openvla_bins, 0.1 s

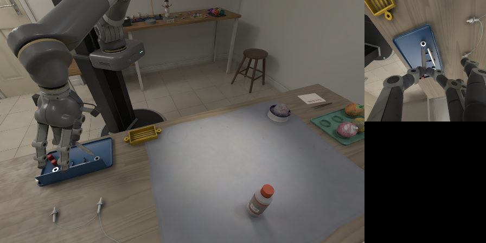R -348 56 530, -21 72 66, -9 66 -75, 1, tips 0 -14 176, 30 94 176, 0 11 178, -30 94 176. Base. Camera 1273, -3 -73 -68

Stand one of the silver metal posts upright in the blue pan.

131 130 131 126 127 134 0 128 128 128 128 128 128 128 128 128 128 128 128 128 128 128
